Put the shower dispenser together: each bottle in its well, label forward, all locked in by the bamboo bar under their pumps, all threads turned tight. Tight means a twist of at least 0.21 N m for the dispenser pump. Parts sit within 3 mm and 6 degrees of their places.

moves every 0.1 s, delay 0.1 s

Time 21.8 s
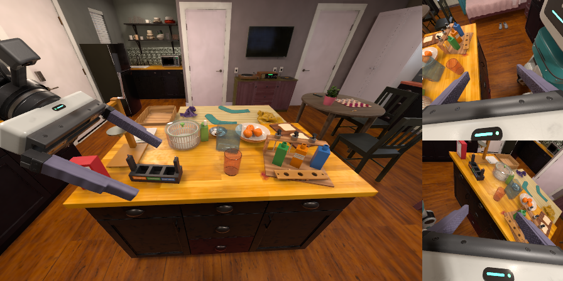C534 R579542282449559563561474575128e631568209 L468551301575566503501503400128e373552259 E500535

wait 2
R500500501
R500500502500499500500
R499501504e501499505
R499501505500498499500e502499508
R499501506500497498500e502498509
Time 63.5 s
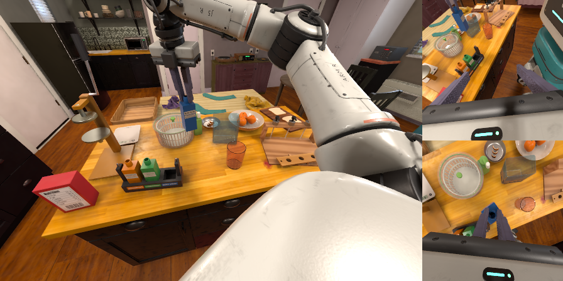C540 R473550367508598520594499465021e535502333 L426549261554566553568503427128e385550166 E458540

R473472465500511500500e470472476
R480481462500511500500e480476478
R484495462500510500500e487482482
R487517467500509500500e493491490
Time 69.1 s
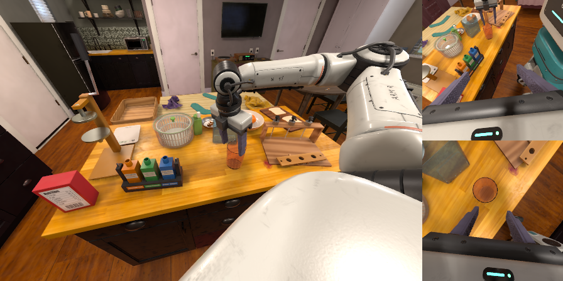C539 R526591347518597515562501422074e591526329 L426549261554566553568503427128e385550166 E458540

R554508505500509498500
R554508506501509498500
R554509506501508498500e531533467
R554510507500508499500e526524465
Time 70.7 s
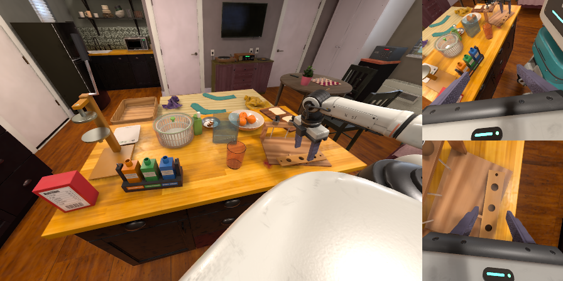C539 R607617366527596504518500402074e619544295 L426549261554566553568503427128e384550166 E458540

hold
hold
hold
R499504500
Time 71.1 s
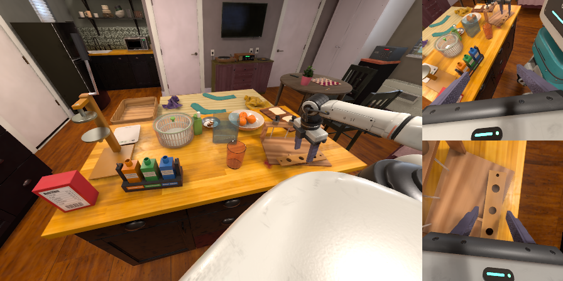C539 R607619366527596505518500402074e619543295 L426549261554566553568503427128e384550166 E458540

R499509500
R499514500
R500515500
R500514500
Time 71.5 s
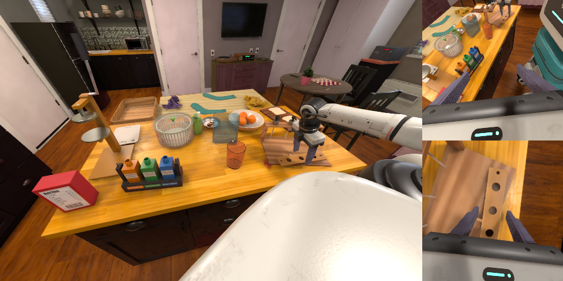C539 R607624366527596505518500402074e619543296 L426549261554566553568503427128e384550166 E458540

R499510500500500500500
R499505500
hold
hold
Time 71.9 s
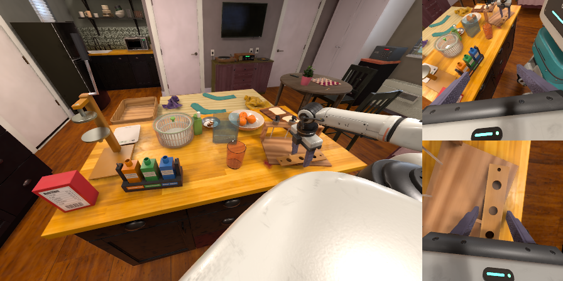C539 R607627366527596505518500402074e618543297 L426549261554566553568503427128e384550166 E458540

R500500500500500500471
hold
hold
hold
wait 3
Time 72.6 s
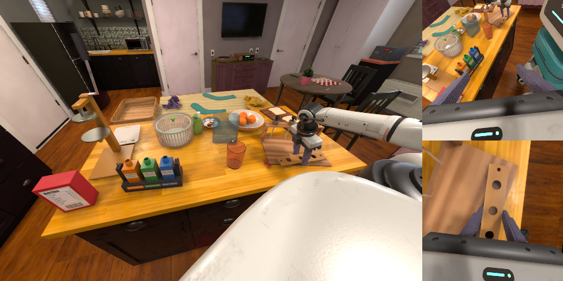C539 R607627366527596505518500402051e618543297 L426549261554566553568503427128e384550166 E458540

hold
R500499500500500500493
R498492500500498500504
R494484499500495500500
R487478499500490500500e502501495
R481476499500485500500e502501495
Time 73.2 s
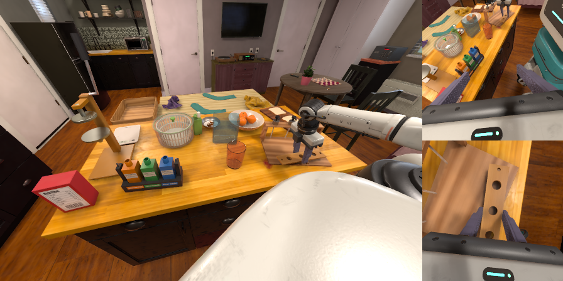C539 R604621366527596507526500403051e619543295 L426549261554566553568503427128e384550166 E458540

R478477499500482500500e501500497
R477479498499481500500e501501497
R476481499500481500500
R476483499500481500500
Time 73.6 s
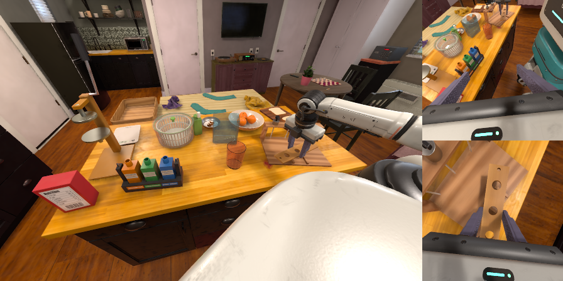C539 R594612366524596515552500414051e620544294 L426549261554566553568503427128e384550166 E458540

R477485498499481500500
R476485499500481500500
R475486499500482500500
R473486498500482500500
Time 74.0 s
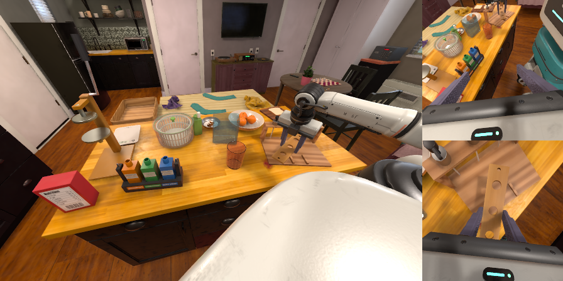C539 R583605365519596520574500432051e620543294 L426549261554566553568503427128e385550166 E458540

R472486497500481500500e497504506
R470486497500481500500e498503506
R468487496499481501500e495499511
R466488496499481500500e494498514
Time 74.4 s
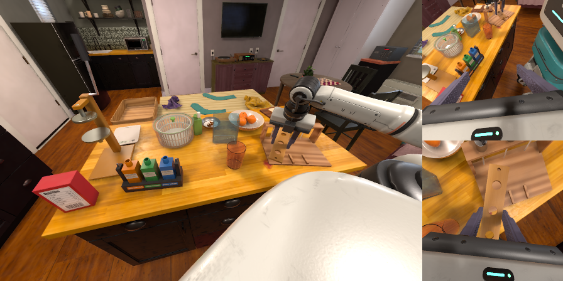C539 R570599363512596525590500456051e618543298 L426549261554566553568503427128e384550166 E458540

R464488496500481500500
R461487496500481501500
R460488494500481501500
R458489494500481500500
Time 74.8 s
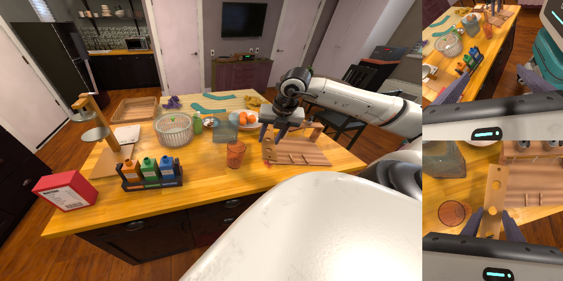C539 R554593361505596527599500484051e614541305 L426548261554566553568503427128e384550166 E458540

R455490494500481500500
R454490493500482500500
R452489493500482501500
R450490492500481501500
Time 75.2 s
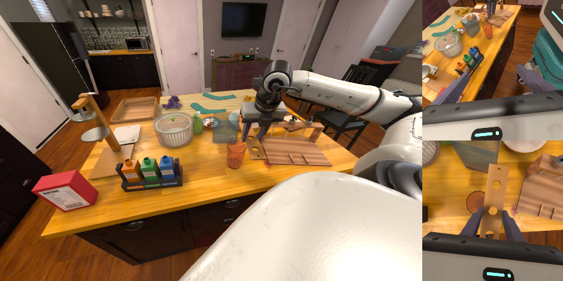C539 R534589358497596528599499512051e606538317 L426548261554566553568503427128e384550166 E458540

R448491492500481501500
R446491491500481500500e467488528
R445491491500481500500e463485528
R445491491500481501500
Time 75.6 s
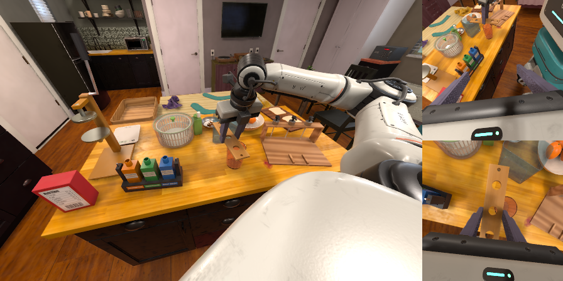C539 R510585354490596526592499540051e591533330 L426549261554566553568503427128e384550166 E458540

R446493490500481501500
R447493491500481501500
R449494491500481501500
R450495491500481501500
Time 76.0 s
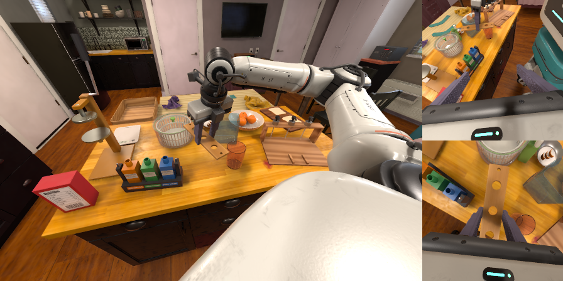C539 R487582350483596521576500564051e573530338 L426549261554566553568503427128e385550166 E458540

R453496491500481500500
R455497491500481500500e465492507
R458499491500481501500
R461499491500482501500
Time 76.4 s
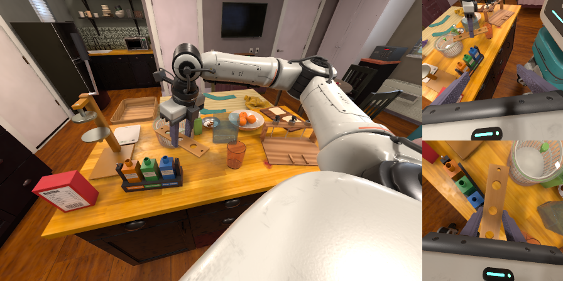C539 R468581346478596515555500584051e557526342 L426548261554566553568503427128e385550166 E458540

R465502491500482501500
R468504492500481501500
R473506493500481501500
R477508492500481501500
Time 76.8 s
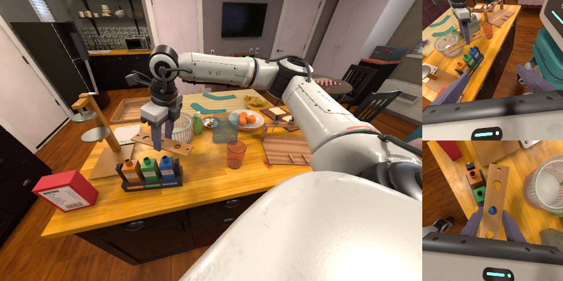C539 R454583342474596508529500596051e545527342 L426548261554566553568503427128e384550166 E458540

R480509492500481501500
R482511493500481500500
R482513494501482500500
R483515493500483501500
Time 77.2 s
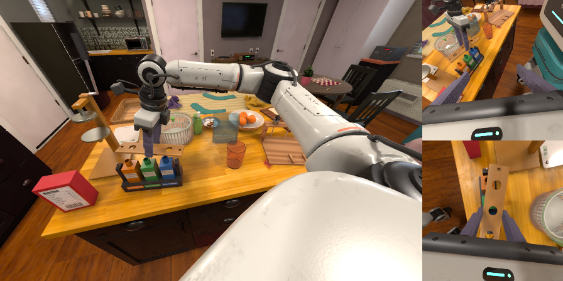C539 R445588339473596500501500600051e538531342 L426548261554566553568503427128e384550166 E458540

R488514495500487501500
R493512497500492500500
R497507498
hold
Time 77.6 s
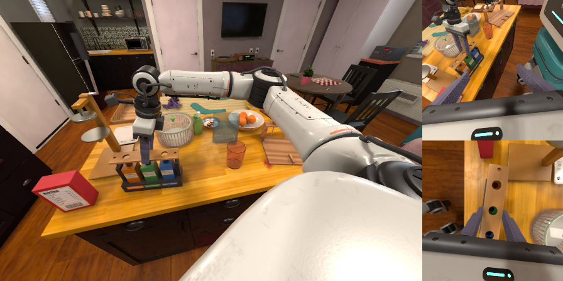C539 R441593337473596496487500599051e535533342 L426548261554566553568503427128e384550166 E458540

hold
hold
hold
R500502500500499501505
R499504499
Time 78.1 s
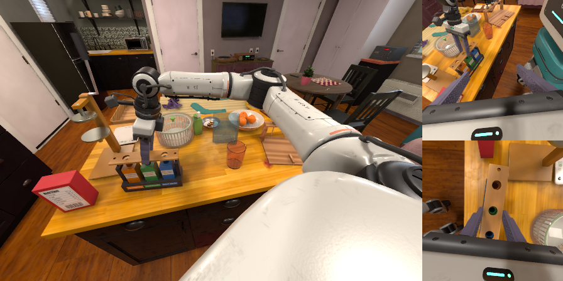C539 R442593337473596496487500599051e535534342 L426548261554566553568503427128e384550166 E458540

R499505499
R500505499
R500505500
R500506500
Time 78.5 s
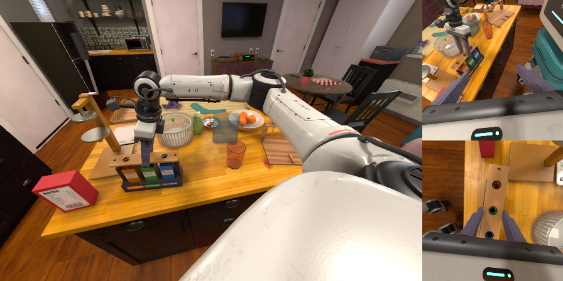C539 R441595337472596496487500599051e535535342 L426548261554566553568503427128e384550166 E458540

R500507500
R500507500
R500507500
R500508500
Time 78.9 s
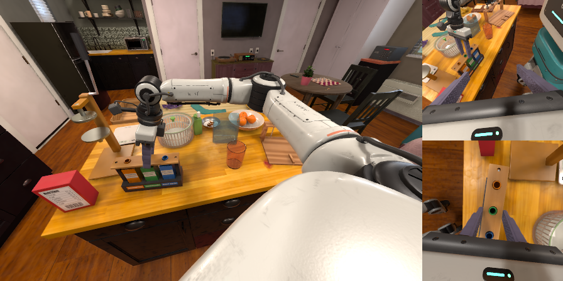C539 R441598337472596496487500599051e535536342 L426548261554566553568503427128e384550166 E458540

R501507500
R501504500
hold
hold
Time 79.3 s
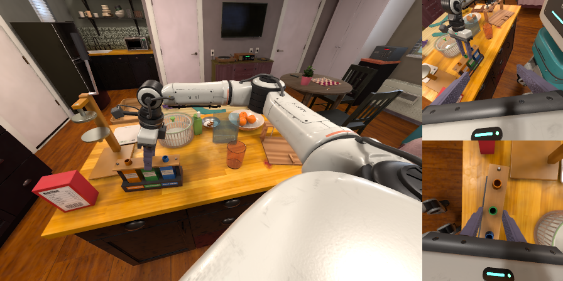C539 R442600337472596496487500599051e535537342 L426548261554566553568503427128e384550166 E458540

R499501500500500500513
hold
hold
hold
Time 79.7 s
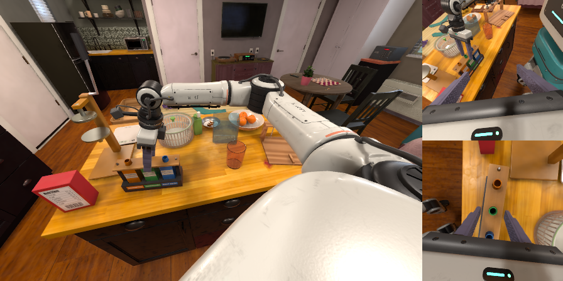C539 R441601337473596496487500599064e535537342 L426548261554566553568503427128e384550166 E458540

R500496500
R500488500
R504480502500501501500
R512473505500504501500
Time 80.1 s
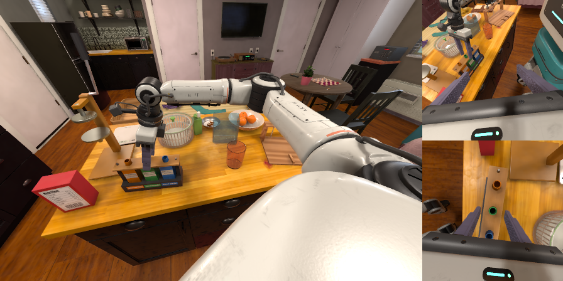C539 R442596337472596497487500599064e536535342 L426548261554566553568503427128e385550166 E458540

R523473510500508502500e526486502
R535477516500513503500
R544484519499516504500
R547488521500517504500
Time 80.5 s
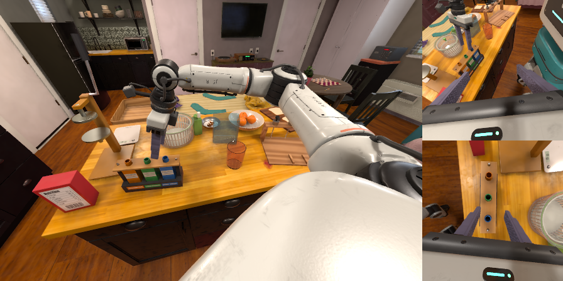C539 R456586343467594502505500600064e553532343 L426549261554566553568503427128e385550166 E458540

R548491521500517503500
R548492521500517503500
R548493521501517503500
R549494522501517503500
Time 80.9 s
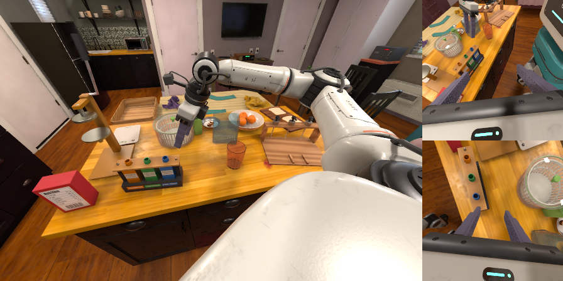C539 R477583353463592512531500595064e575533338 L426549261554566553568503427128e385550166 E458540

R549494522501517502500
R549495521501517501500
R549495521501516501500
R550496521500516501500
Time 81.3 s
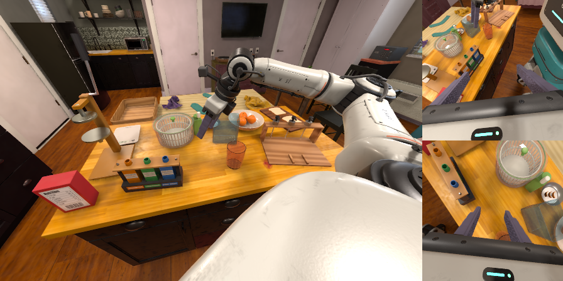C539 R498580362464591523553500584064e593535328 L426549261554566553568503427128e385550166 E458540

R550497521500516500500
R550497521500516499500
R550497521500516499500
R551497521500516500500
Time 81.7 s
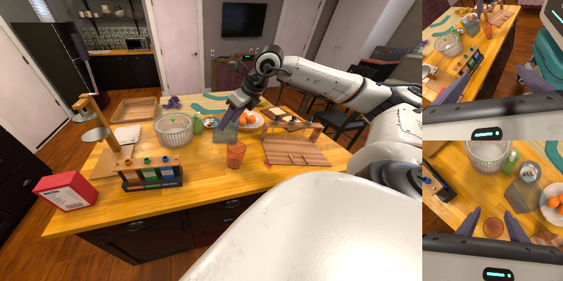C539 R520579371471591530572500569064e605537318 L426549261554566553568503427128e385550166 E458540

R551499521500516500500e517507479 Le500500501
R551500522501516499500
R550500522501516499500
R550501522500516500500
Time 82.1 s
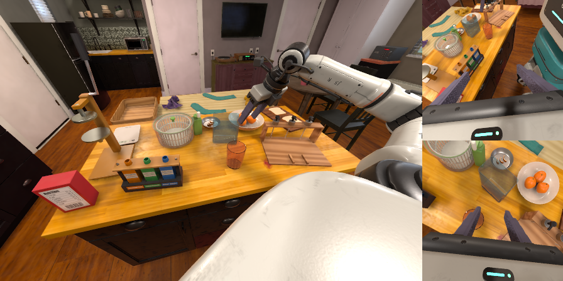C539 R542578381479590537587500550064e612539310 L426549261554566553568503427128e384550166 E458540

R550502523500516500500
R549504524501516500500
R549506525501517500500e503504493
R549508524501517499500
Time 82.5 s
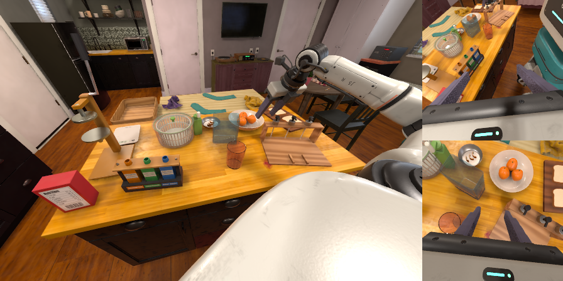C539 R564580391488590541596501527064e614540305 L426549261554566553568503427128e385550166 E458540

R546511524502516499500
R543515524502515499500
R534516520501512500500
R520516513501507500500
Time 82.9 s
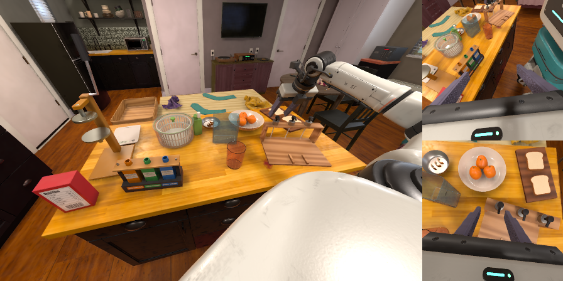C539 R582586401497590544600500506064e615540304 L426549261554566553568503427128e385550166 E458540

R508512507501503500500
hold
hold
hold
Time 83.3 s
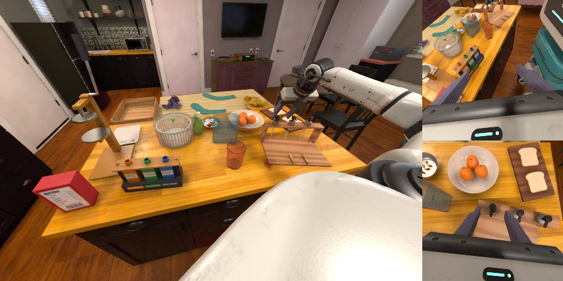C539 R584589403498589545600500503064e615539305 L426549261554566553568503427128e385550166 E458540

hold
R499507503500500499489
R499514506
R499518509499500500500
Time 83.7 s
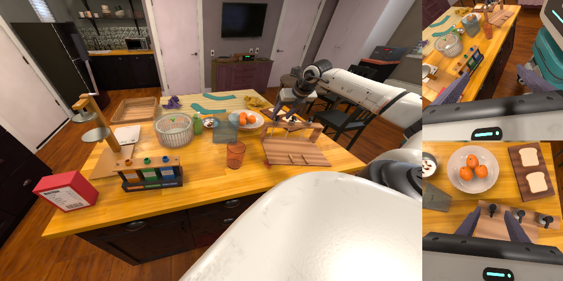C539 R584592404499589545600499503064e614539306 L426549261554566553568503427128e385550166 E458540

R500519509
R500517508
R499514507
R500508504
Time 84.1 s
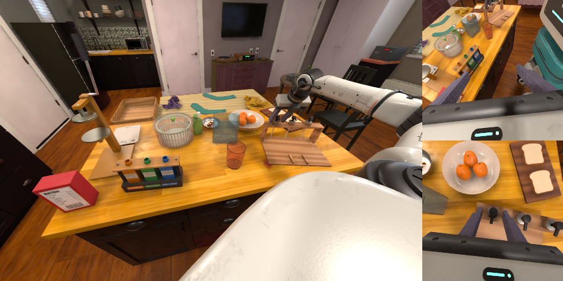C539 R583599408499590544600500503053e612539309 L426549261554566553568503427128e385550166 E458540

hold
R500500500
hold
R500500500500500500471
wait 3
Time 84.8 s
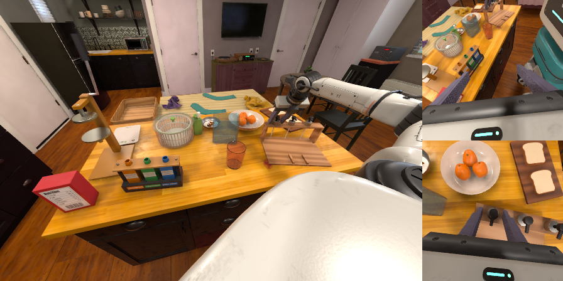C539 R584600408499590544600500503053e612539309 L426549261554566553568503427128e385550166 E458540

hold
hold
hold
hold
R500498500
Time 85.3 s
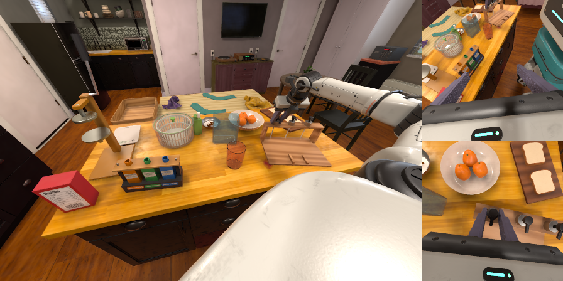C539 R584600408499590544600500503030e612539309 L426549261554566553568503427128e385550166 E458540

R500491500
R499482500e498504501
R499470500
R500460500
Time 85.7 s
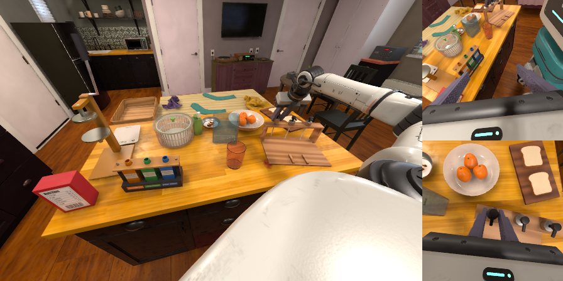C539 R583592408498590544600500503030e612540309 L426549261554566553568503427128e384550166 E458540

R500456500
R499456499
R493461496500499499500
R483467492500497499500
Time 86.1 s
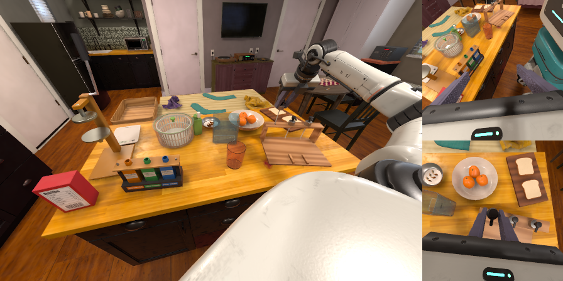C539 R582574408498590544600500504030e610538312 L426549261554566553568503427128e384550166 E458540

R469475485500494500500
R457481479500491500500
R451487476500490500500
R450491474499490500500
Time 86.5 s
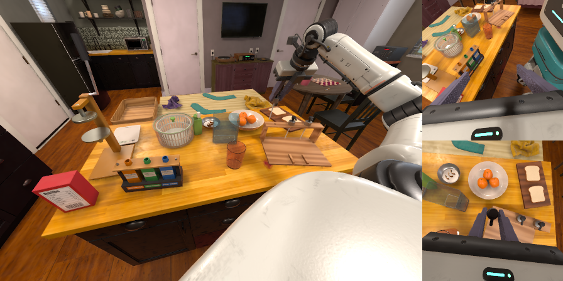C539 R566565399494589544599499515030e608537314 L426549261554566553568503427128e384550166 E458540

R450493474499490501500
R449494475499490501500
R449495475499490501500
R449496475500491500500
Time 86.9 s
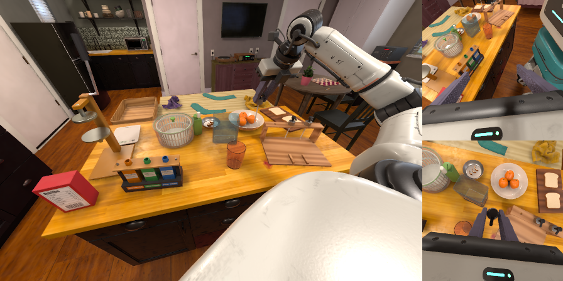C539 R544562388487590542595499530030e605536318 L426549261554566553568503427128e384550166 E458540

R449496476500491500500
R449496476499492500500
R449496477499492501500e477492518
R449496477500492501500e475489518
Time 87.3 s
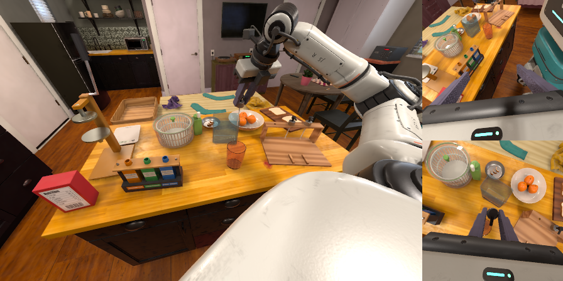C540 R522560377482590540591499541030e596534326 L426549261554566553568503427128e385550166 E458540

R449496477500493500500
R448497477500493500500
R448498478500493501500
R449499478500493501500
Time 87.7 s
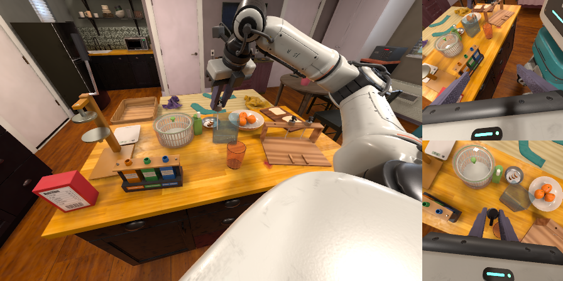C539 R499559367478590538586499551030e582529334 L426549261554566553568503427128e385550166 E458540

R449499477500493500500
R448498478500493500500e459489513
R448498478500493501500e458489510
R448499478500493501500e458489507
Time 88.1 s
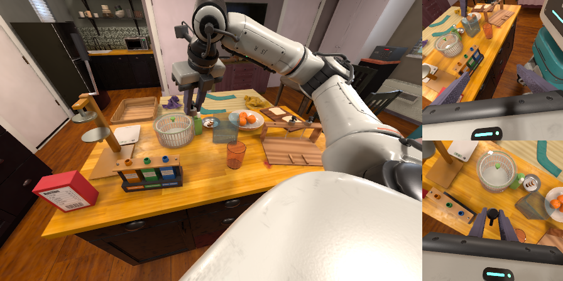C539 R477558357475590536581499559030e564525340 L426549261554566553568503427128e385550166 E458540

R448500478500492501500
R448500479500492501500
R448500479500492501500
R448501479500492500500
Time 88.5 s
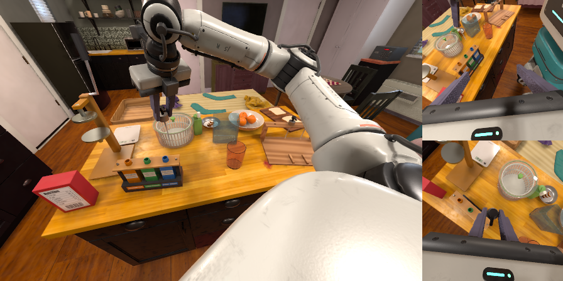C539 R454558348470590533573500568030e544522341 L426549261554566553568503427128e385550166 E458540

R448502479500492500500
R448504480500492501500
R450510481500492501500
R455515482500492501500
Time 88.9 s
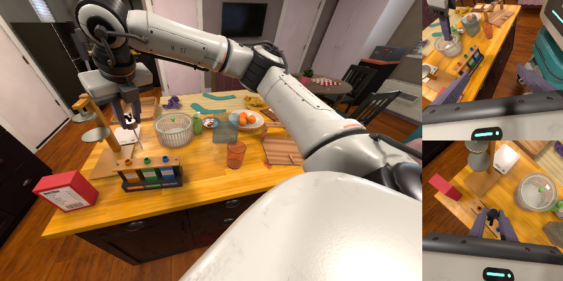C539 R432561339467590528565499576030e524521337 L426549261554566553568503427128e384550166 E458540

R470517488500495501500
R485515494500497501500
R496509499
hold
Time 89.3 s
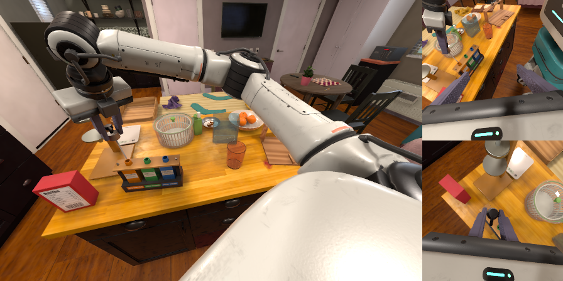C539 R423567335465590526560500580030e517524335 L426549261554566553568503427128e384550166 E458540

hold
R500500500
R500501500
R500507499501500500500
R499516499
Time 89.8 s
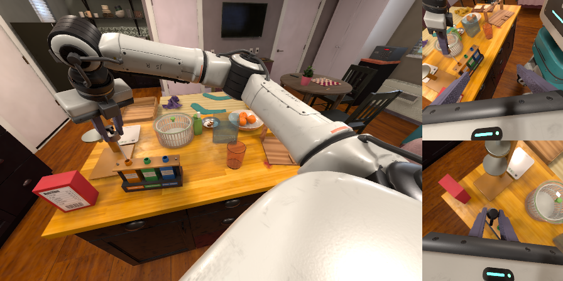C539 R423568335465590527560500580030e517524336 L426549261554566553568503427128e384550166 E458540

R499526499
R500533500
R501535500
R500532500
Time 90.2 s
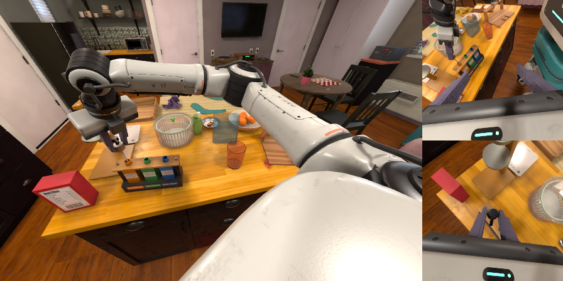C539 R423581335465590527560499580030e518531337 L426549261554566553568503427128e385550166 E458540

R500524500
R500516500e502504501
R500511500
R500510500
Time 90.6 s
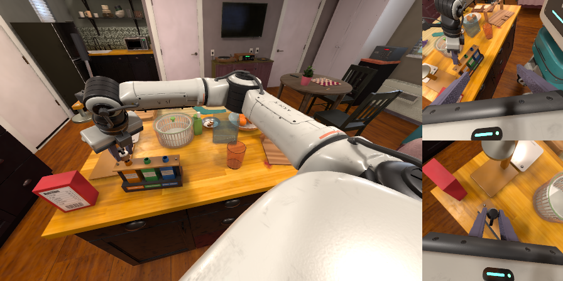C539 R423589335465590527560499580030e518534337 L426549261554566553568503427128e385550166 E458540

R500511500
R500511500
R500510500
R500509500
